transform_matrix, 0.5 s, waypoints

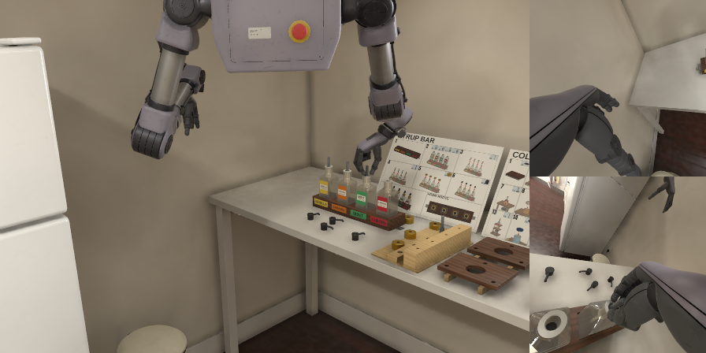R 508 -270 176, -1 3 -100, -9 100 3, 13, tips 15 33 124, 22 61 126, 5 60 125, -12 41 58, -27 39 52. L 430 331 356, 0 0 -100, -100 0 0, 96, tips 15 12 123, 26 -105 124, 5 -106 125, -16 -106 122, -40 -102 103. Base. Camera -1281 -78 703, 95 9 -29, 8 -100 -4
right matrix: -0.996 -0.087 -0.007 0.508 -0.087 0.996 0.028 -0.270 0.004 0.028 -1.000 0.176; gripper: 0.013; thumb: 0.015 0.033 0.124; index: 0.022 0.061 0.126; middle: 0.005 0.060 0.125; ring: -0.012 0.041 0.058; little: -0.027 0.039 0.052
left matrix: 0.000 -1.000 0.000 0.430 -1.000 0.000 0.000 0.331 0.000 0.000 -1.000 0.356; gripper: 0.096; thumb: 0.015 0.012 0.123; index: 0.026 -0.105 0.124; middle: 0.005 -0.106 0.125; ring: -0.016 -0.106 0.122; little: -0.040 -0.102 0.103
base: 0.000 0.000 0.000

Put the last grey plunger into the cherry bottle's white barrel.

right matrix: -0.996 -0.087 -0.007 0.508 -0.087 0.996 0.028 -0.270 0.004 0.028 -1.000 0.177; gripper: 0.030; thumb: 0.015 0.024 0.124; index: 0.023 0.070 0.126; middle: 0.005 0.070 0.125; ring: -0.012 0.040 0.065; little: -0.027 0.038 0.059
